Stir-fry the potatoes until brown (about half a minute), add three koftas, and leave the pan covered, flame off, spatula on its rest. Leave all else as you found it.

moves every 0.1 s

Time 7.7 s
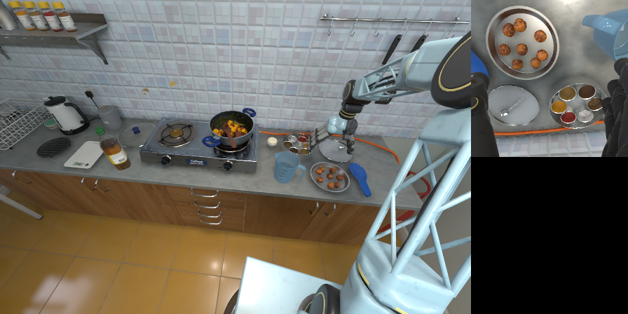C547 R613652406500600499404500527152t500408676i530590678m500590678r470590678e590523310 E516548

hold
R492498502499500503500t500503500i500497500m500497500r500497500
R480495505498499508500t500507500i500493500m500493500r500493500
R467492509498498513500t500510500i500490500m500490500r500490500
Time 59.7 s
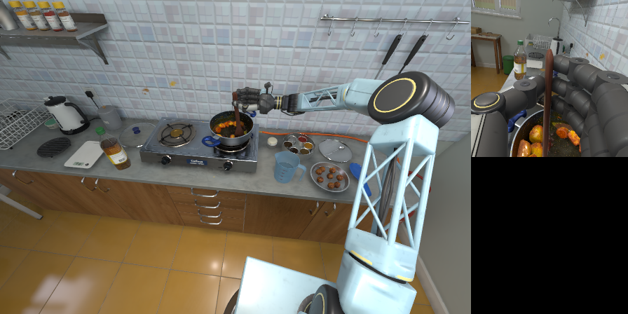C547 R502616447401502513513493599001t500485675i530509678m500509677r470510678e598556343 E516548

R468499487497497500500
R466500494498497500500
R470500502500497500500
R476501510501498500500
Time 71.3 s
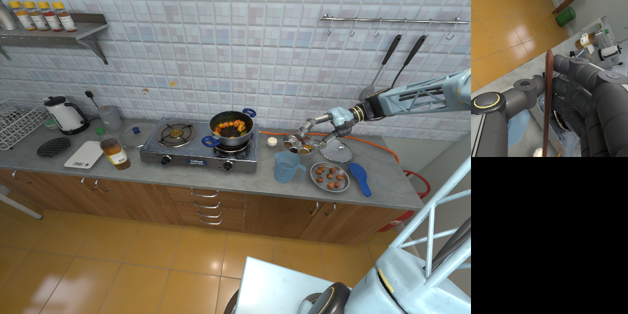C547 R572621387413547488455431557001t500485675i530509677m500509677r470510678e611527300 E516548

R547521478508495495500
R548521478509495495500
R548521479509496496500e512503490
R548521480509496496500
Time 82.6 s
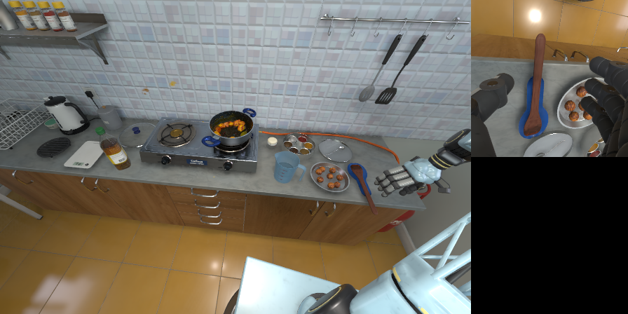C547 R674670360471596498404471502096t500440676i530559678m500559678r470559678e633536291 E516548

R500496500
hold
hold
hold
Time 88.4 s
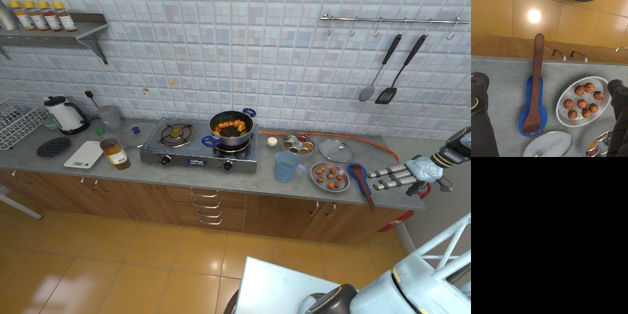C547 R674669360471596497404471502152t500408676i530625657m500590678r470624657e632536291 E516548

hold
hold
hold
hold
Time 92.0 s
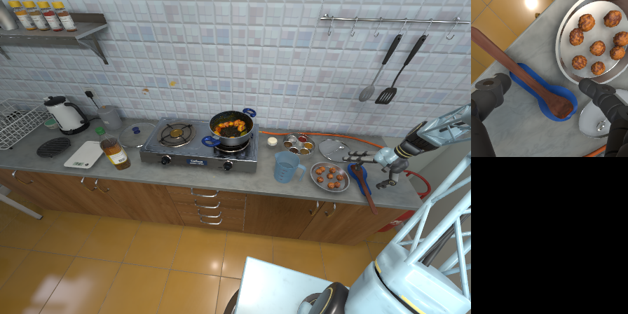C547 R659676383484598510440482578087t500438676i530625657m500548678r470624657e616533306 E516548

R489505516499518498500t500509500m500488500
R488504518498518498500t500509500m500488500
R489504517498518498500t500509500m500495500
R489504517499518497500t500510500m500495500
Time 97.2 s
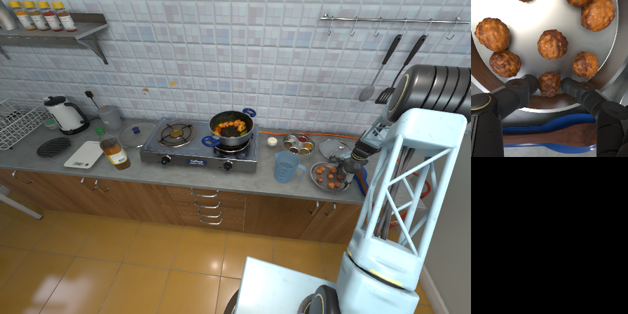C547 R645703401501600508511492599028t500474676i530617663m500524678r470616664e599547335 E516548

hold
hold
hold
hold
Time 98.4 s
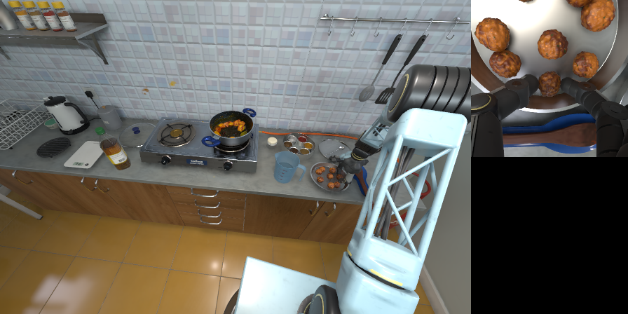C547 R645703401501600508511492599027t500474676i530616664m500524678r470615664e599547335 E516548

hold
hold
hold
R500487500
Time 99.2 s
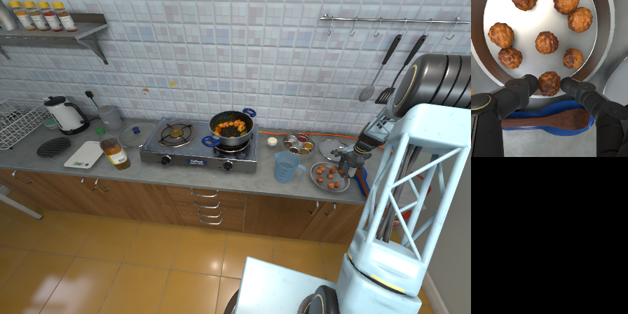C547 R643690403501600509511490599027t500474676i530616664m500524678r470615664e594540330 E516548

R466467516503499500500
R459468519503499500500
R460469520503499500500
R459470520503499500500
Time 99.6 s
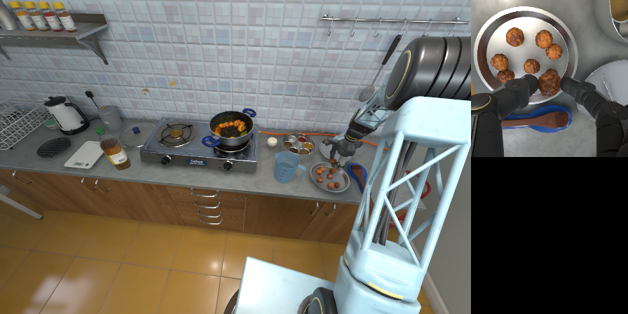C547 R627677410501599514510486599027t500474676i530616664m500524678r470615664e583532325 E516548

R459470520503499500500
R458471520503498500500
R457473521503498500500
R456477522503499500500
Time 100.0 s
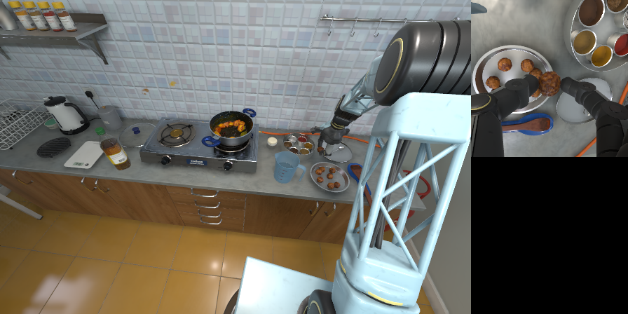C547 R609665419501598518508482598027t500474676i530616664m500524678r470615664e572527321 E516548

R455479523503499500500
R454483523503499500500
R453486523504498500500
R451490523504498500500
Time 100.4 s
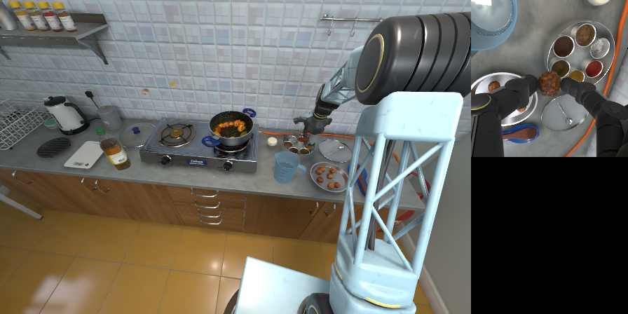C547 R590657429501597523506477597027t500474676i530616664m500524678r470615664e563525320 E516548

R451492523503499500500e476503504
R451494524503499500500e475505506
R451495524504498500500e477506506
R451494524504498500500e478506506
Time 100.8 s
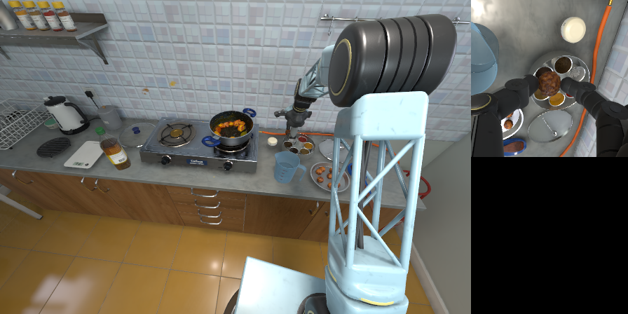C547 R569654439501596527504473596027t500474676i530616664m500524678r470615664e553527322 E516548

R451494523503499500500e478507507
R451494524503499501500e477508508
R452495524504499501500e477509508
R452494523504499500500
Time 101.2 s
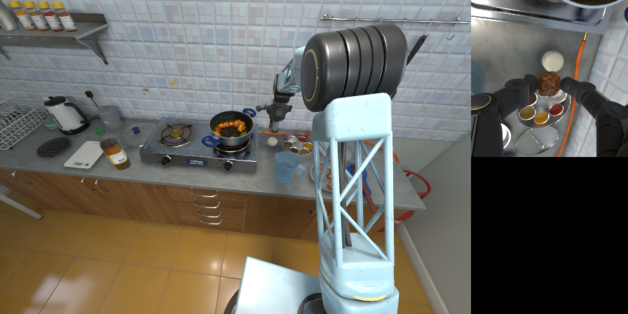C547 R548652449500595532503468595027t500474676i530616664m500524678r470615664e543531326 E516548

R451495523504498500500
R451495524504498500500
R452495524504499500500
R451494523504499500500
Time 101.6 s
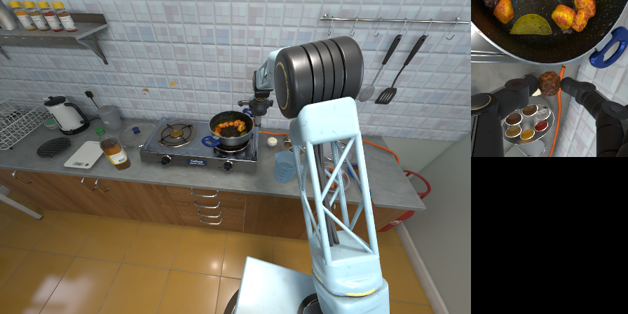C547 R527650460500593536501464593027t500474676i530616664m500524678r470615664e533536330 E516548

R451494523504499500500
R452496524504498500500
R454501523504498500500
R463515518
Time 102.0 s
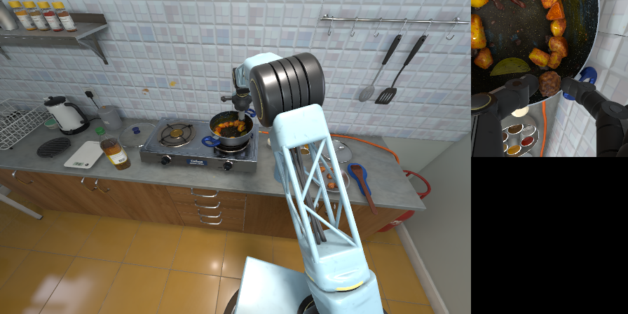C547 R507648470500591541498459591027t500474676i530616664m500524678r470615664e523544334 E516548

R475529512
R488539506
R496541502
R500534499
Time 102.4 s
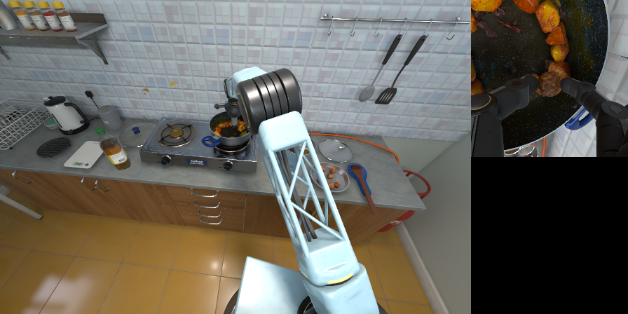C547 R500663473500591541498459591027t500474676i530616664m500524678r470615664e518554340 E516548

R501527499501500500500
R501521500
R501518500t500501500
R501511499m500499500
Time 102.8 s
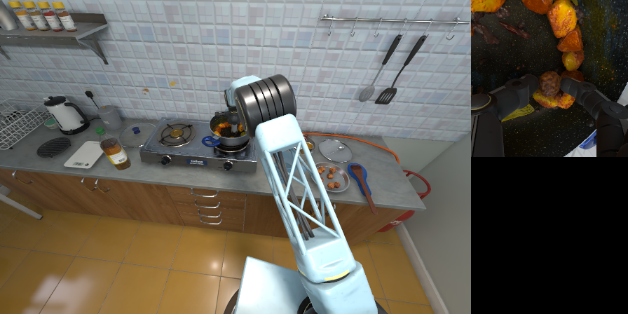C547 R500673473500591542498458591027t500474676i530616664m500524678r470615664e517557343 E516548

Rt500499500m500501500
hold
Rt500499500m500501500
Rt500498500m500501500
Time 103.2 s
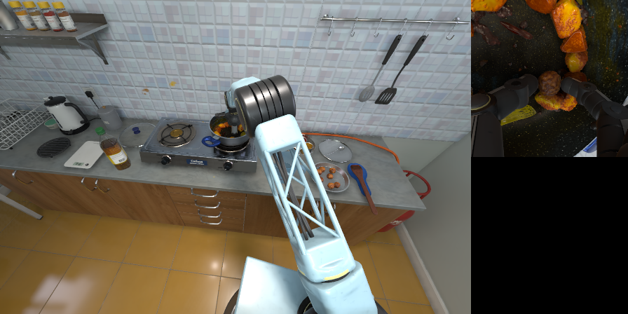C547 R500674473500591542498458591029t500473676i530616664m500525678r470615664e517558343 E516548

Rt500496500i500502499m500504500r500502498
Rt500495500i500505496m500505500r500506496
Ri500506495r500507495
Rt500497500i500506495m500503500r500506495
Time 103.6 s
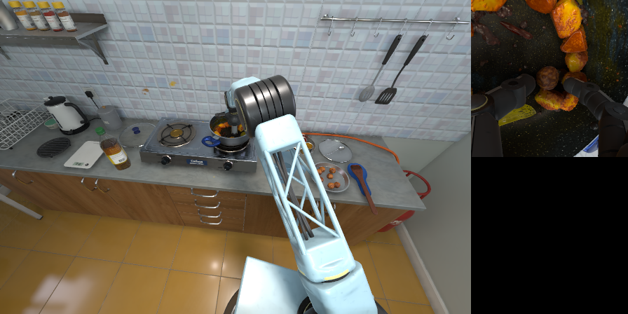C547 R500674473500591542498458591038t500468676i530620661m500530678r470621660e517557343 E516548

Rr500503497
Ri500503498r500503498
hold
hold
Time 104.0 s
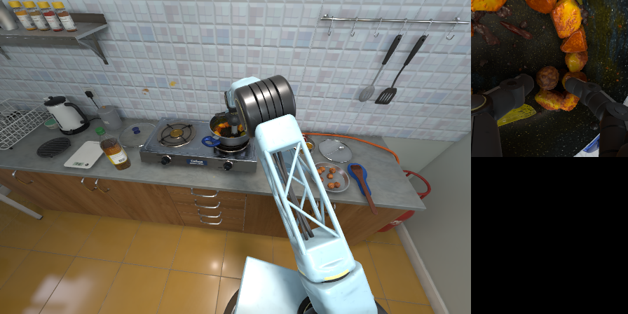C547 R500674473500591542498458591041t500467676i530625657m500531678r470625657e517557343 E516548

hold
hold
hold
hold
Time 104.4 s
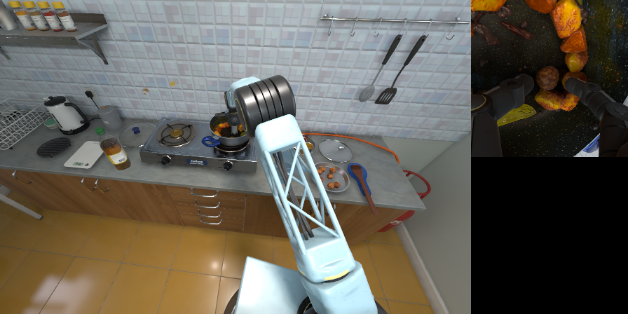C547 R500674473500591542498458591041t500467676i530625657m500531678r470625657e517558343 E516548

hold
hold
hold
hold
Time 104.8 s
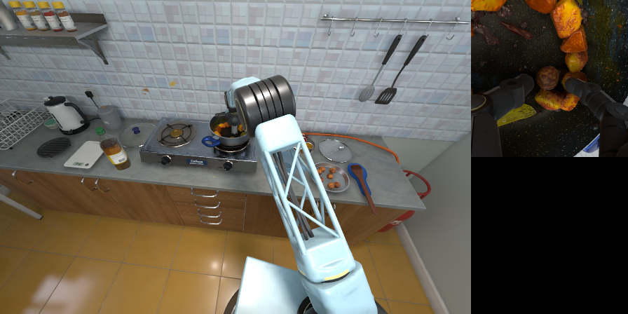C547 R500674473500591542498458591041t500467676i530625657m500531678r470625657e517558343 E516548

hold
hold
hold
hold
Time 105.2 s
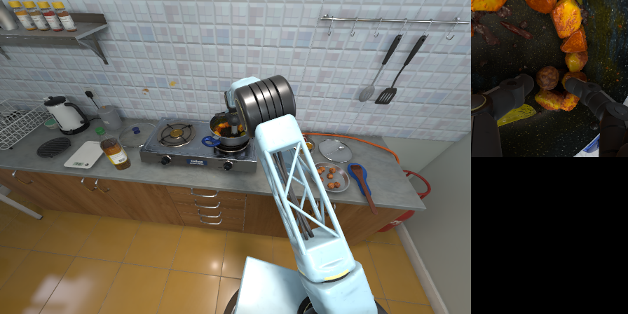C547 R500674473500591542498458591041t500467676i530625657m500531678r470625657e517558343 E516548

hold
hold
hold
hold
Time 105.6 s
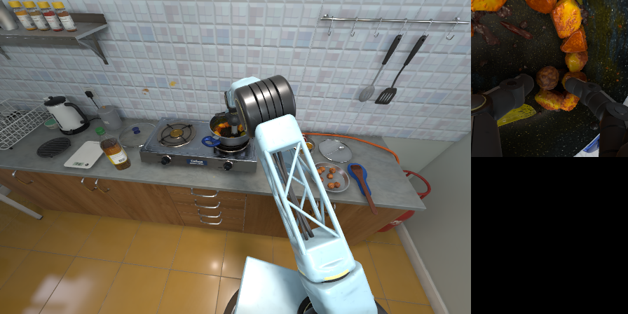C547 R500674473500591542498458591041t500467676i530625657m500531678r470625657e517558343 E516548

hold
hold
hold
hold
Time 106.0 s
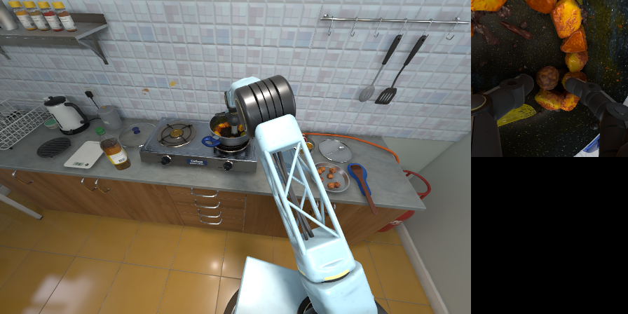C547 R500674473500591542498458591041t500467676i530625657m500531678r470625657e517558343 E516548

hold
hold
hold
hold
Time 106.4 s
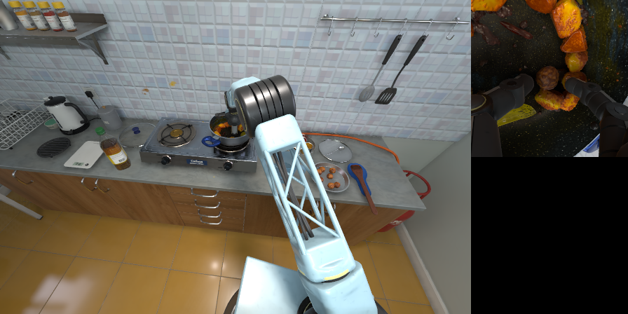C547 R500674473500591542498458591041t500467676i530625657m500531678r470625657e517558343 E516548

hold
hold
hold
hold
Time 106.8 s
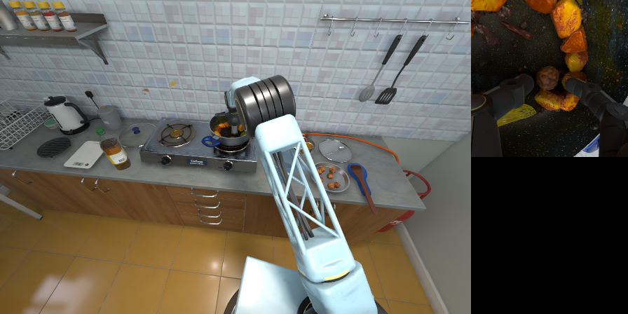C547 R500674473500591542498458591041t500467676i530625657m500531678r470625657e517558343 E516548

hold
hold
hold
hold
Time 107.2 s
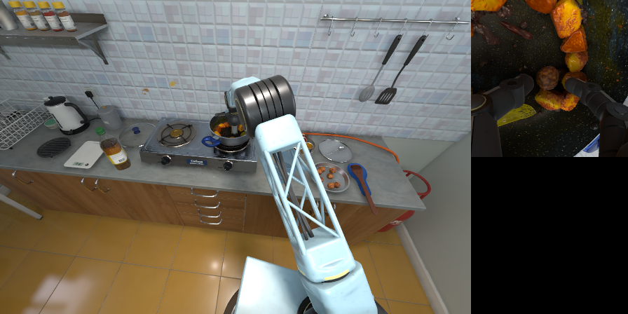C547 R500674473500591542498458591041t500467676i530625657m500531678r470625657e517558343 E516548

hold
hold
hold
hold
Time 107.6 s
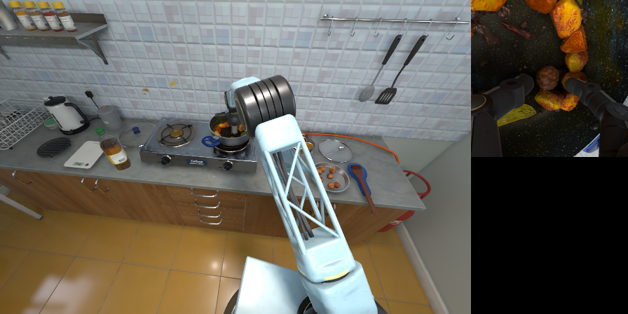C547 R500674473500591542498458591041t500467676i530625657m500531678r470625657e517558343 E516548

hold
R500485500
R500468500
R501452500
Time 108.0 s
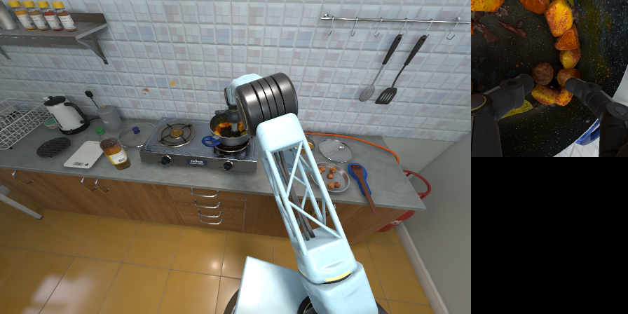C547 R500668473500591542498458591041t500467676i530625657m500531678r470625657e518555341 E516548

R504448498t500498500m500501500
R515453492499500500500
R529462485498500500500m500501500
R541479479497500500500e520475484
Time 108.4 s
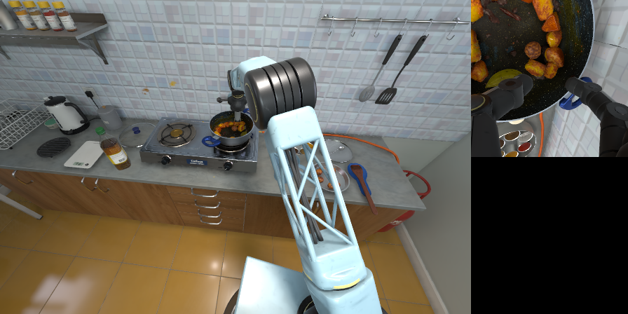C547 R506648470500591541498459591043t500465676i530625657m500532678r470625657e523544334 E516548

R547493476496500500500
R550501474496501500500
R551500474496501500500
R551500473496501500500
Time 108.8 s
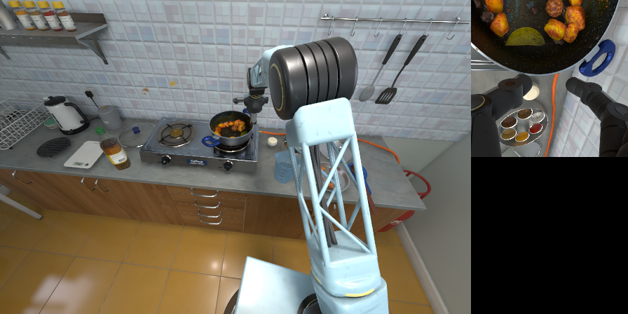C547 R527647459500593537499463593044t500465676i530625657m500532678r470625657e533535328 E516548

R550501474496500500500
R550501474495500500500
R551500474495501500500
R550500474496501500500
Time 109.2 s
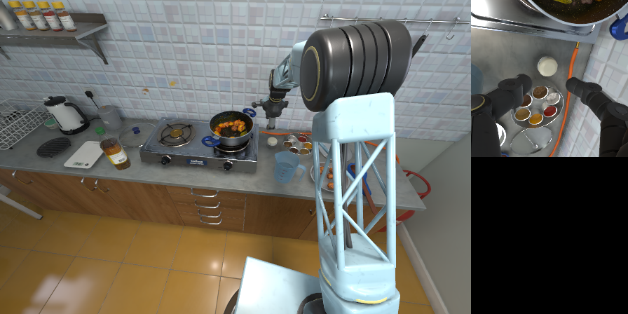C547 R548647448500595532499468595044t500465676i530625657m500532678r470625657e545528323 E516548

R550500474496500500500
R551500474496500500500
R551501474496501500500
R550502474496501499500e517494492
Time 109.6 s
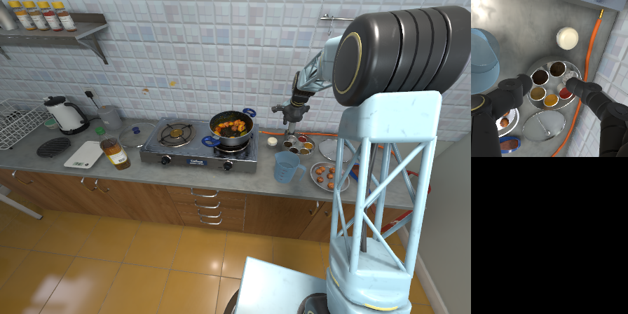C547 R569647436500596527500473596044t500465676i530625657m500532678r470625657e555524318 E516548

R550504474496501499500e516495494
R550509475495501500500e518498497
R550513475495500500500
R548518476496500500500
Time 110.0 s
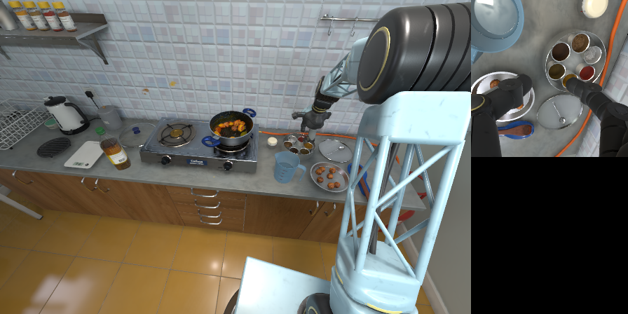C547 R591651425500598521500479598044t500465676i530625657m500532678r470625657e563522316 E516548

R545522476496501500500
R543527477496501500500
R542531478496500499500
R541533479496500499500
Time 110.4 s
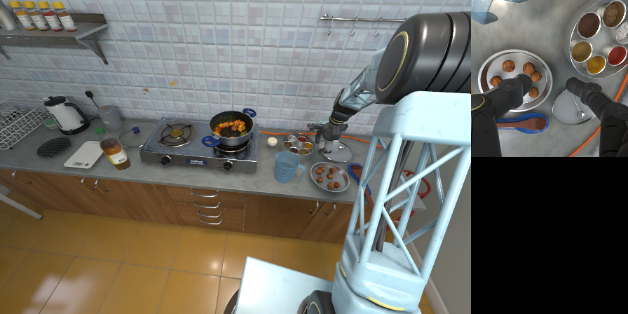C547 R609662416500599516501484599044t500465676i530625657m500532678r470625657e572525319 E516548

R541533479496501500500
R540534479497501500500
R539533480497500500500
R532527484497500499500
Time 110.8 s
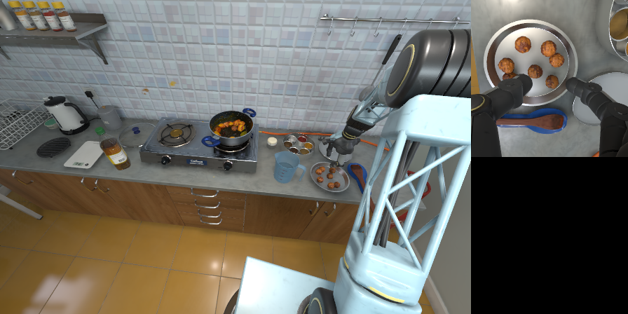C547 R626676407500599511501489599044t500465676i530625657m500532678r470625657e583531324 E516548

R523519488
R512510493
R504503497500500500500
hold
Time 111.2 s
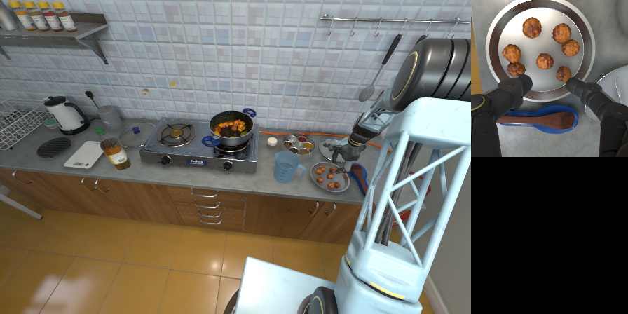C547 R633682403500600509502491600044t500465676i530625657m500532678r470625657e587534326 E516548

hold
hold
hold
hold
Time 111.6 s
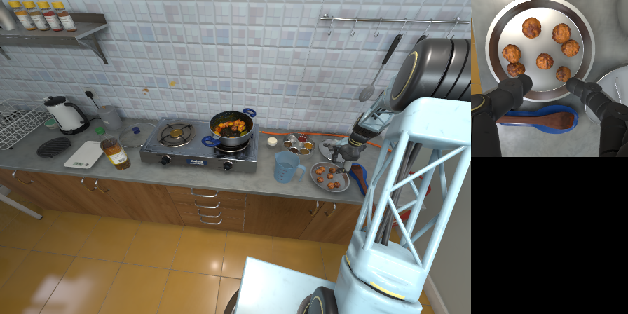C547 R633681403500600509502491600044t500465676i530625657m500532678r470625657e587534326 E516548

hold
hold
hold
hold
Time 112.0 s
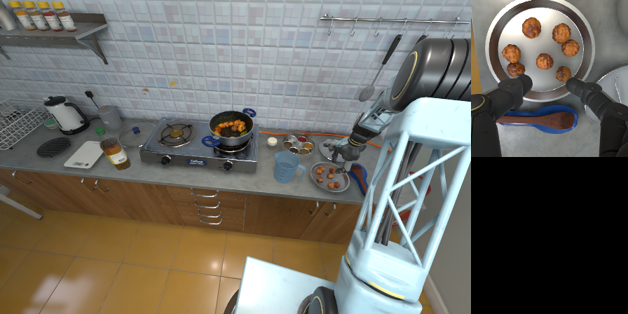C547 R633681403500600509502491600044t500465676i530625657m500532678r470625657e587534326 E516548

hold
R500512500
R500524501
R500533502e504517517
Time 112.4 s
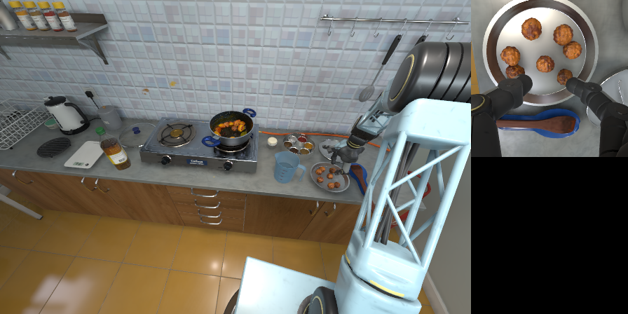C547 R633686403500600509502491600044t500465676i530625657m500532678r470625657e588536328 E516548

R500532501
R500529500
R500525499
R500519500
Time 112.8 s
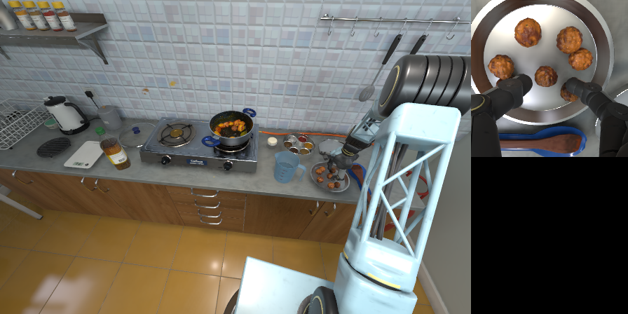C547 R633699404500600509502491600044t500465676i530625657m500532678r470625657e590543334 E516548

R500514500
R500507500
hold
hold
